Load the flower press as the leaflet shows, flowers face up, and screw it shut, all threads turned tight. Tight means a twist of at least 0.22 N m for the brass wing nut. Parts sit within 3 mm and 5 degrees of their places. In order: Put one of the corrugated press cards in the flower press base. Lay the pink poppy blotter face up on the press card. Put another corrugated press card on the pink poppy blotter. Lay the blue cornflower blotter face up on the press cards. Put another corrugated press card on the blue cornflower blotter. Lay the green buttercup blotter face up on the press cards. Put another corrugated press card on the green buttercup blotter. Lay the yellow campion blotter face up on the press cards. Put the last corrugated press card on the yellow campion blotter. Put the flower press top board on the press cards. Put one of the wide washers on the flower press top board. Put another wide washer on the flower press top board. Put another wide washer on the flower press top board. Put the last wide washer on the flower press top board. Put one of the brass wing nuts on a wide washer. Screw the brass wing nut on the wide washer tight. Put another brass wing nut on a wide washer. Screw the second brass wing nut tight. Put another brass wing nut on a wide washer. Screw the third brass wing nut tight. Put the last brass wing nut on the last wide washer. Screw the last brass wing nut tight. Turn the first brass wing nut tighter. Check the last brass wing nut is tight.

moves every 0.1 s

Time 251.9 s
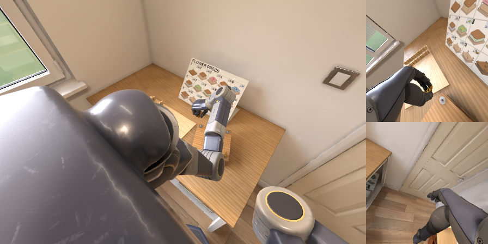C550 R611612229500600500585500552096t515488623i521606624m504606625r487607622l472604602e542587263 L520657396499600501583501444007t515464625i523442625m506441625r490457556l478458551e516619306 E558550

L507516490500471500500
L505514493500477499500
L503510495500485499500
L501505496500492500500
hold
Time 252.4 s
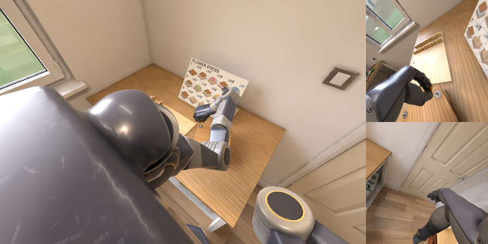C550 R611612229500600500585500552096t515488623i521606624m504606625r487607622l472604602e542587263 L522663393499600500596501473007t515464625i523442625m506441625r490457556l478458551e520613311 E558550

hold
L499498499
L499500500
L500509500
L502518501
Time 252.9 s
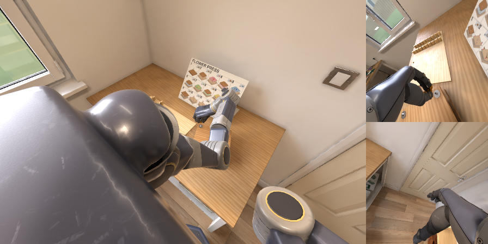C550 R611612229500600500585500552096t515488623i521606624m504606625r487607622l472604602e542587263 L522666394499600500596501472007t515464625i523442625m506441625r490457556l478458551e520613312 E558550

L501518501
L500513500
L500507499
hold
L499499498500500499500
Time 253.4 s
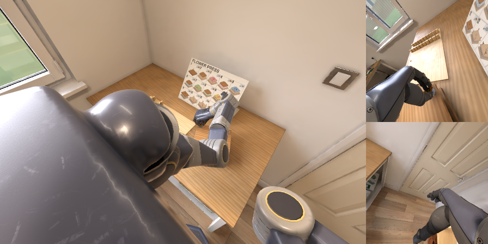C550 R611612229500600500585500552096t515488623i521606624m504606625r487607622l472604602e542587263 L523672394499600500596501472007t515464625i523442625m506441625r490457556l478458551e519613313 E558550

hold
hold
L501500499
L501502499
L500502499
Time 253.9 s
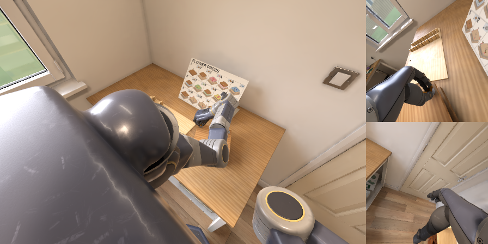C550 R611612229500600500585500552096t515488623i521606624m504606625r487607622l472604602e542587263 L523672394500600500596500472007t515464625i523442625m506441625r490457556l478458551e519613313 E558550

L499502498
L499502498
hold
hold
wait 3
L499498499
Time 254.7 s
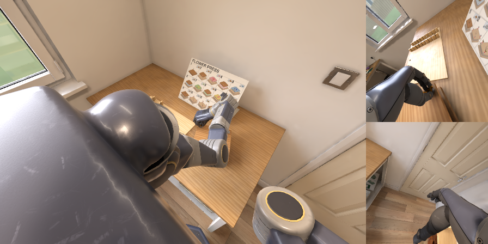C550 R611612229500600500585500552096t515488623i521606624m504606625r487607622l472604602e542587263 L523673394500600500596500472007t515464625i523443625m506441625r490457556l478458551e519613313 E558550

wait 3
L499501499
L499502499
hold
hold
L499500499t500496499i500501500m500503499
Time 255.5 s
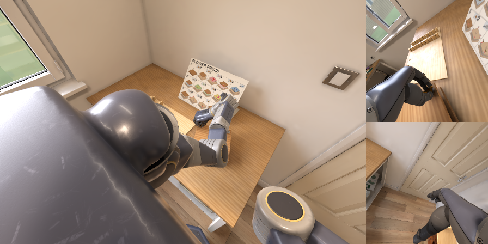C550 R611612229500600500585500552096t515488623i521606624m504606625r487607622l472604602e542587263 L523674394500600500596500472007t514464625i523443625m506441625r490457556l478458551e519613314 E558550

Lt499500500i500501500m500501500
Lt500502500i500498500m500498500
Lt500503500i500497500m500497500
Lt500503500i500495500m500496500
Li500497500
Lt500502500m500499500r500501502l500501501
Lt501501499r500500504l501503503
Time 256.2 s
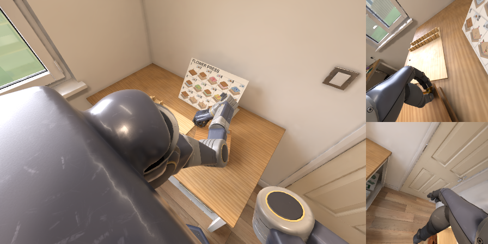C550 R611612229500600500585500552096t515488623i521606624m504606625r487607622l472604602e542587263 L523674394500600500596500472016t514469625i523439625m506437625r490457556l478458551e519613314 E558550

Li500499500r500501505l501502506
Lr500501503l501501504
Lr500503504l500500502
Lr500502504l500500502
Lt500499500
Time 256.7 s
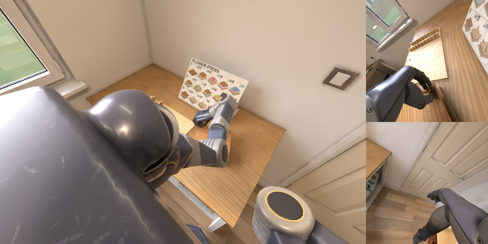C550 R611612229500600500585500552096t515488623i521606624m504606625r487607622l472604602e542587263 L523674394500600500596500472017t515469624i523438625m506437625r490460563l478460556e519613314 E558550

L497497497498500495500
L493494495495500484500r500500502l500500502
L492494495494512483500
L495496498497534491500e490516480
L498498501499548498500
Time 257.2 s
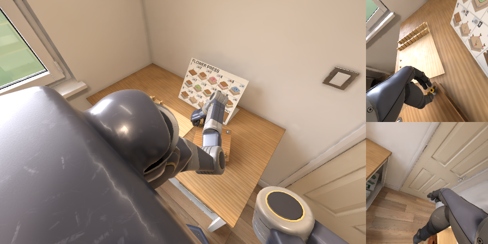C550 R611612229500600500585500552096t515488623i521606624m504606625r487607622l472604602e542587263 L521672393517598490585480451016t515468624i523438625m506437625r490460566l478460559e516618307 E558550

L500499501500552500500l501501501
L501499501500553500500
L500499501500552500500
L500500501501551500500t499500500
L500500501501549500500i501501500
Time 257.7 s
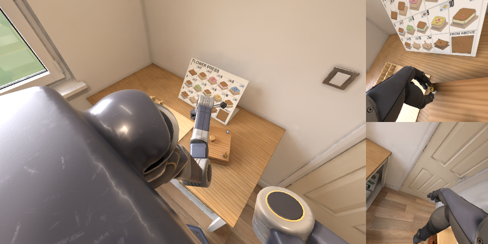C550 R611612229500600500585500552096t515488623i521606624m504606625r487607622l472604602e542587263 L521672394501598480506480402017t516469624i523437625m506437625r490460566l479461560e505625302 E558550

L501500500500549500500t498500500
L502500500500549500500t498499500
L502500499499550499500i500501500
L502500498499552500500t498499500
L502499498500553500500
